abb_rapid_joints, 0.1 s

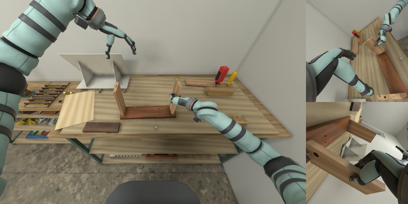R joints 30 44 -32 114 42 -34 -43, 551 -122 175, 93 4 -37, 1 99 13, 9, tips 9 20 104, 18 41 105, 3 42 104. L joints 91 50 -45 73 133 -102 12, 558 128 402, 0 0 -100, -42 91 0, 81, tips 13 14 101, 18 -93 102, 3 -94 103. Torso joints 294. Base. Head 0 42. Camera 116 0 583, 69 0 -72, 0 -100 0
T_ROB_R: MoveAbsJ [30.0,44.0,-31.6,113.5,42.1,-33.7,-42.9], vmax, fine, tool0;
T_ROB_R: g_MoveTo 8.7;
T_ROB_R: Set_thumb [8.5,20.1,104.2];
T_ROB_R: Set_index [17.6,40.6,105.0];
T_ROB_R: Set_middle [3.3,42.3,104.5];
T_ROB_L: MoveAbsJ [91.4,50.4,-44.9,72.6,133.1,-102.2,12.0], vmax, fine, tool0;
T_ROB_L: g_MoveTo 80.6;
T_ROB_L: Set_thumb [12.8,14.3,100.7];
T_ROB_L: Set_index [18.0,-92.9,101.7];
T_ROB_L: Set_middle [3.4,-93.5,103.2];
Set_torso [294.1];
Set_base [0.0,0.0,0.0];
Set_head [-0.1,42.0];

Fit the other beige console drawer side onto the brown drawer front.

T_ROB_R: MoveAbsJ [29.7,44.1,-31.7,113.5,41.8,-33.4,-43.1], vmax, fine, tool0;
T_ROB_R: g_MoveTo 0.0;
T_ROB_R: Set_thumb [13.1,52.1,92.2];
T_ROB_R: Set_index [15.6,21.3,94.9];
T_ROB_R: Set_middle [3.8,34.3,100.4];
T_ROB_L: MoveAbsJ [91.4,50.4,-44.9,72.7,133.1,-102.2,12.0], vmax, fine, tool0;
T_ROB_L: Set_thumb [12.9,14.5,100.7];
T_ROB_L: Set_index [18.1,-92.8,101.7];
T_ROB_L: Set_middle [3.5,-93.4,103.2];
Set_base [0.1,-0.1,0.0];
